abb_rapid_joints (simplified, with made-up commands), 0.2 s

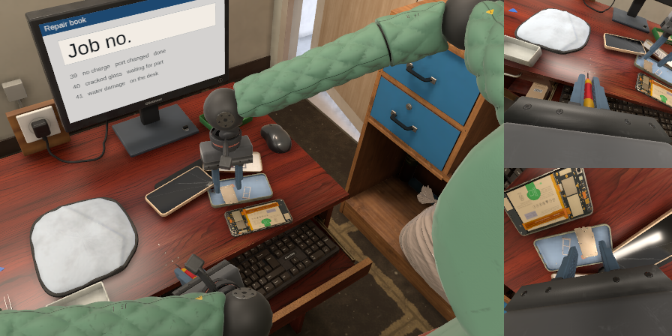R joints 91 38 -115 103 92 -67 -101, 720 -148 35, -12 3 -99, 28 96 0, 40. L joints 66 32 -111 137 -4 -109 -70, 538 49 70, 86 9 -50, 10 -99 0, 13. Torso joints 662. Base. Camera 95 211 824, 58 -40 -71, -53 -85 4
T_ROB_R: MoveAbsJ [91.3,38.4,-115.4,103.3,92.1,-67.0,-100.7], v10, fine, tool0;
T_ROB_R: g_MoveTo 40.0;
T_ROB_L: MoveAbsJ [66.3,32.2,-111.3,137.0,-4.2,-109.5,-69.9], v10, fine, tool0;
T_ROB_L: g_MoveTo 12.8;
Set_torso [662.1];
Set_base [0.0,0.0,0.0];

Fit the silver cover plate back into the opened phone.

T_ROB_R: MoveAbsJ [91.2,38.3,-115.9,103.3,91.9,-66.5,-100.5], v60, fine, tool0;
T_ROB_L: MoveAbsJ [66.6,32.3,-111.1,137.4,-3.8,-109.7,-70.1], v20, fine, tool0;
T_ROB_L: g_MoveTo 0.0;
Set_torso [657.8];
Set_base [0.0,-0.1,0.0];
